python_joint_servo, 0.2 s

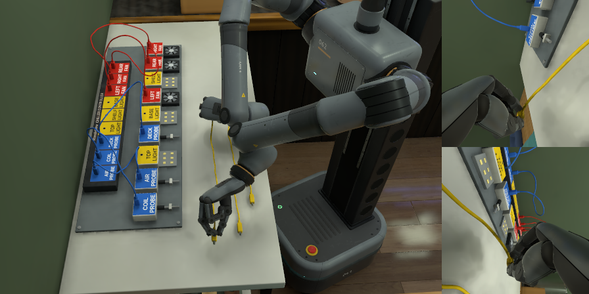R joints 124 27 -126 99 -84 100 -80, 444 -151 72, -31 -66 -68, 80 -57 18, 2, tips 16 36 123, 25 59 126, 6 50 123, -13 41 60. L joints 120 54 -128 108 -139 63 -107, 629 225 73, 35 63 -69, -93 29 -21, 2, tips 16 -36 124, 25 -58 126, 6 -50 122, -13 -41 60. Torso joints 562. Base. Camera 896 770 1040, -31 -60 -74, -89 46 0
right.servo_j([2.172, 0.463, -2.194, 1.721, -1.469, 1.744, -1.399])
right.gripper.move(0.002)
right.move_thumb(0.016, 0.036, 0.123)
right.move_index(0.025, 0.059, 0.126)
right.move_middle(0.006, 0.050, 0.123)
right.move_ring(-0.013, 0.041, 0.060)
left.servo_j([2.091, 0.936, -2.239, 1.880, -2.423, 1.096, -1.872])
left.gripper.move(0.002)
left.move_thumb(0.016, -0.036, 0.124)
left.move_index(0.025, -0.058, 0.126)
left.move_middle(0.006, -0.050, 0.122)
left.move_ring(-0.013, -0.041, 0.060)
torso.move(0.562)
base.move(0.000, 0.000, 0.000)

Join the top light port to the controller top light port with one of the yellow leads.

right.servo_j([2.223, 0.595, -2.189, 1.742, -1.489, 1.689, -1.397])
right.gripper.move(0.000)
right.move_thumb(0.020, 0.057, 0.115)
right.move_index(0.024, 0.043, 0.120)
right.move_middle(0.006, 0.045, 0.120)
right.move_ring(-0.013, 0.042, 0.058)
left.servo_j([2.119, 0.977, -2.179, 1.829, -2.277, 1.049, -1.904])
left.gripper.move(0.000)
left.move_thumb(0.020, -0.056, 0.116)
left.move_index(0.023, -0.044, 0.120)
left.move_middle(0.006, -0.045, 0.120)
left.move_ring(-0.013, -0.042, 0.058)
